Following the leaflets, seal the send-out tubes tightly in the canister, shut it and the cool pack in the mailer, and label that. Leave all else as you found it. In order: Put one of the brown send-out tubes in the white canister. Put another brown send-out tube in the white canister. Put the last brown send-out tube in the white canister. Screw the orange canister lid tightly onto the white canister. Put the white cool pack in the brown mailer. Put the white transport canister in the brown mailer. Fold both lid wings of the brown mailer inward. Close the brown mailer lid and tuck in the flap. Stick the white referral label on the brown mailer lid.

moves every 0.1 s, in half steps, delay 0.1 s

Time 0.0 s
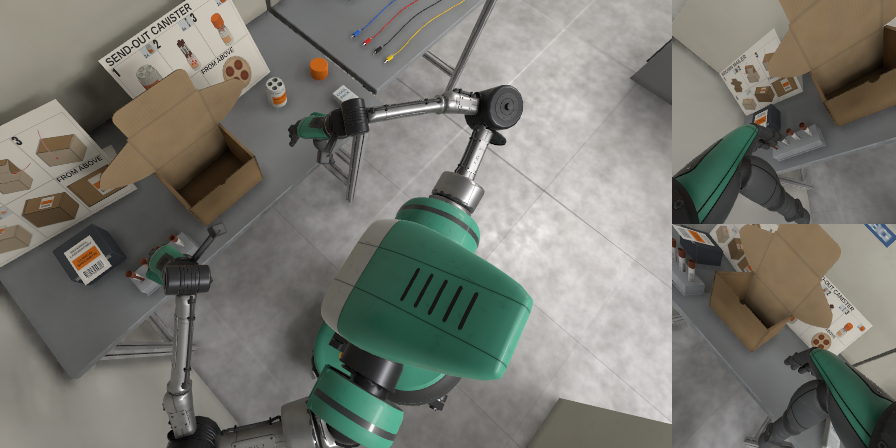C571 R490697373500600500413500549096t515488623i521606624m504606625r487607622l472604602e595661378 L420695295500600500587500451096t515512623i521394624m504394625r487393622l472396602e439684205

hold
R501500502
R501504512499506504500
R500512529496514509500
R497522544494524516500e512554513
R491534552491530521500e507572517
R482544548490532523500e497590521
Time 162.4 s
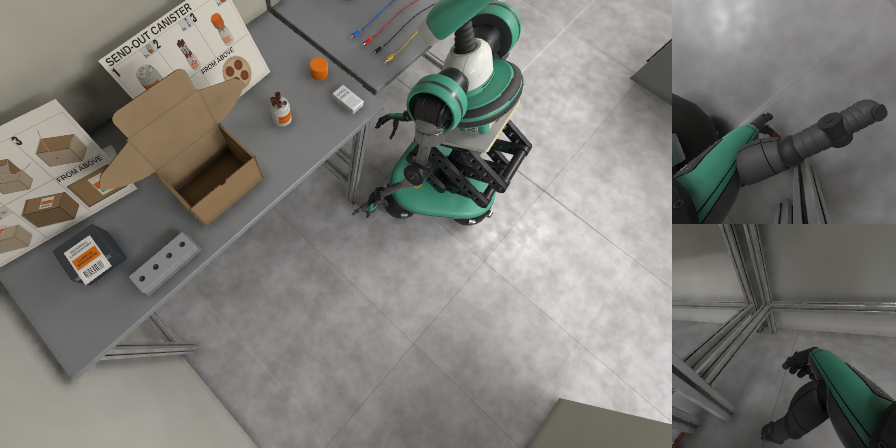C571 R578897523457575450430507571085t515497624i521596626m504597626r488597622l472597606e678806517 L544935436442561554459421545096t623493535i527356597m511370619r482356598l462376585e593808417

L496486507m495503501e519496495
L498486507m490504501e517496495
L497486505m490505502e515496496
L495486503m490505503e514496496
L495488503m493505504e514498496
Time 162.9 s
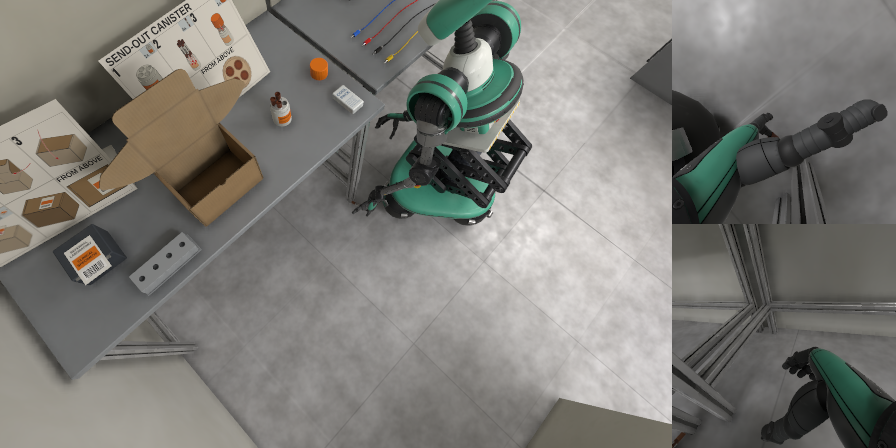C571 R578897523457575450430507571085t515497624i521596626m504597626r488597622l472597606e678806517 L543932437441561554459421545096t623493535i527356597m500370618r482356598l462376585e598808417

L495488505m499505505
L495488505m507504505
L495488505m510504504
L495488505m510505502
L493490506m510499498
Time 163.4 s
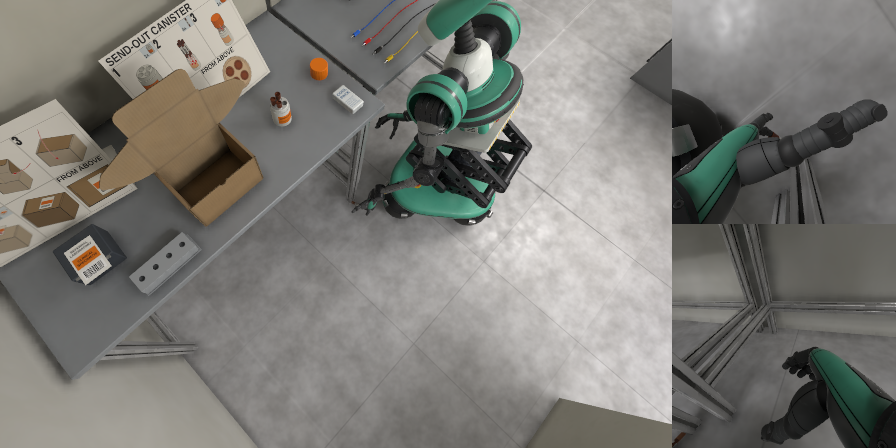C571 R578897523457575450430507571085t515497624i521596626m504597626r488597622l472597606e678806516 L542930437442561554459421545096t623493535i527356597m504369621r482356598l462376585e600807416

L493490506m507495495
L495490505m501495495
L497492503m493496496
L499494502m491503501
L499494502m494505503
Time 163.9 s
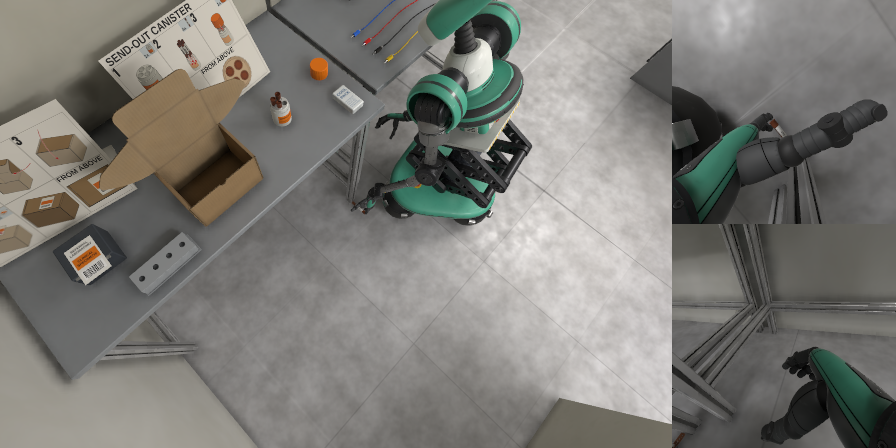C571 R578897523457575450430507571085t515497624i521596626m504597626r488597622l472597606e678806516 L541928439441560554460420545096t623493535i527356597m505364615r482356598l462376585e602807416

L499492502m499505504
hold
Lm501501501
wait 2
L505508495
L509518489
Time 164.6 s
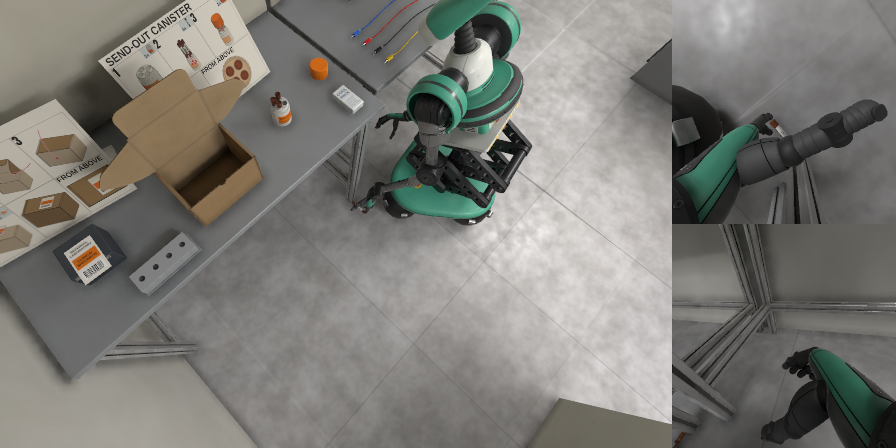C571 R578897523457575450430507571085t515497624i521596626m504597626r488597622l472597606e678806516 L541927439441560554460420544096t623493535i527356597m504370619r482356598l462376585e603807416

L513524486502500499500
L513524486
L513524486
L513524486
L510522491
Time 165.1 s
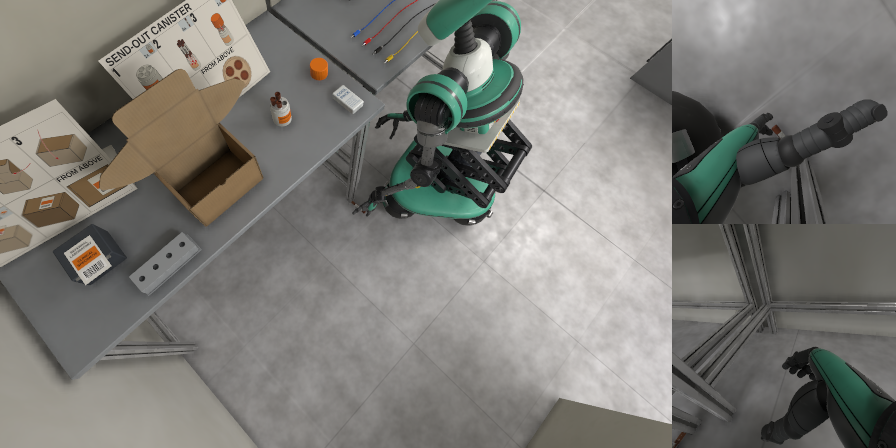C571 R578897523457575450430507571085t515497624i521596626m504597626r488597622l472597606e678806516 L544933436441559555460420544096t623493535i527356597m504370619r482356598l462376585e596807415

L504518493
L503516497
L500514494
L499512498
L498512499
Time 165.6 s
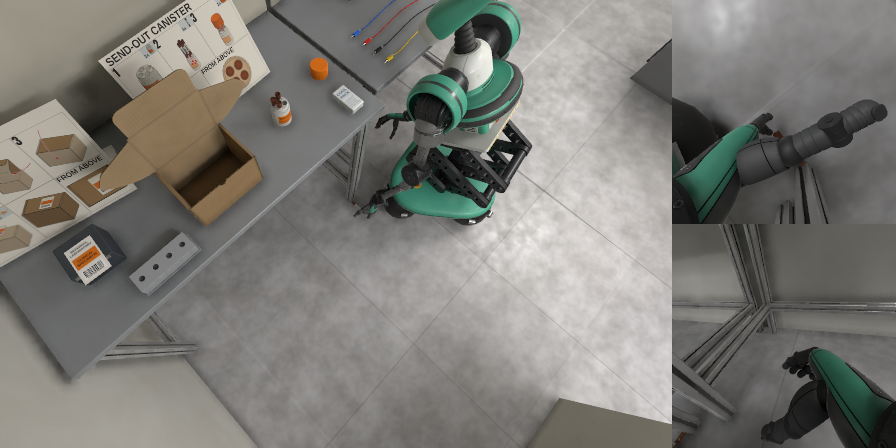C571 R578897523457575450430507571085t515497624i521596626m504597626r488597622l472597606e678806516 L545937434441559554460420544096t623493535i527356597m504370619r482356598l462376585e587808416

Re500500500 L496512499e484508531
L498512499e488508547
L494508502500500500500e482506557
L509514502e480508549
L503508503e485506529
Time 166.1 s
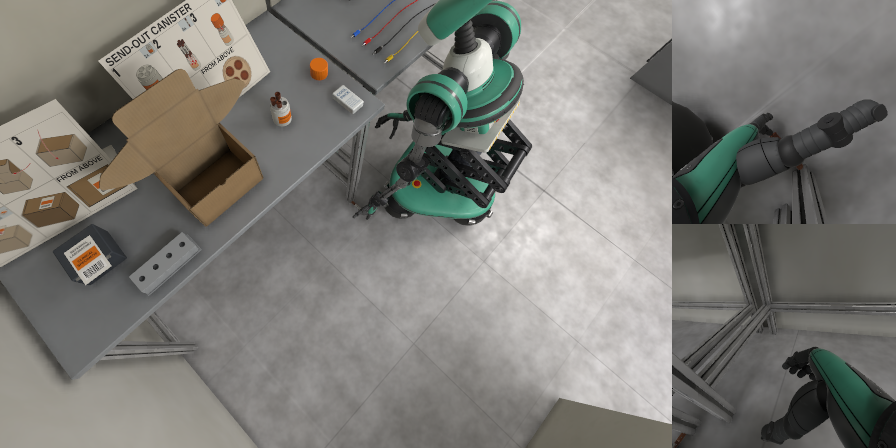C571 R578897523457575450430507571085t515497624i521596626m504597626r488597622l472597606e678806517 L544939434441559554459420544096t623493535i527356597m504370619r482356598l462376585e585810423

Le493502512
hold
hold
hold
L497500503
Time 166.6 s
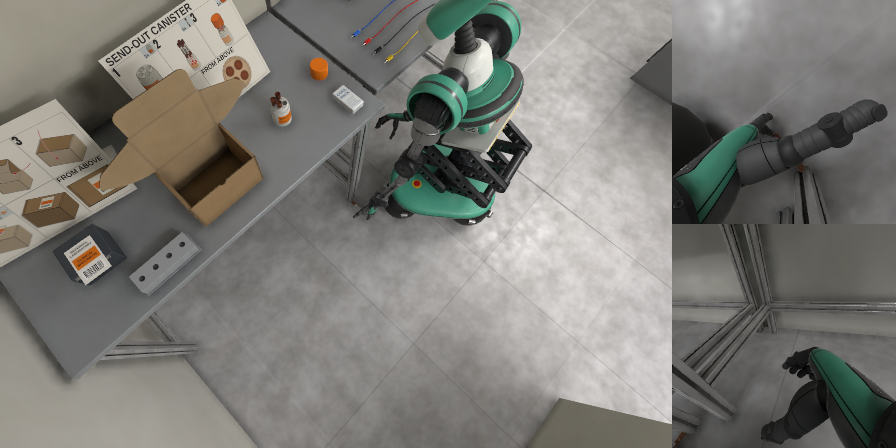C571 R578897523457575450430507571085t515497624i521596626m504597626r488597622l472597606e678806517 L545940434441560554459420544096t623493535i527356597m504370619r482356598l462376585e583810426

L495500505
L494500508
L495500505
L493500506
L494498508m499502501
